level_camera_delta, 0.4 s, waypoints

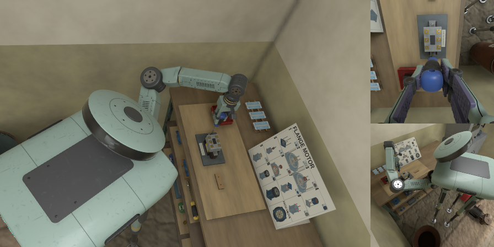R 378 1097 742, 0 100 0, -98 0 -20, 31. Base. Camera 1341, 16 83 53, 98 -19 0

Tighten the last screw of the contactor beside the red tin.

R497502498500606500491 B500500500
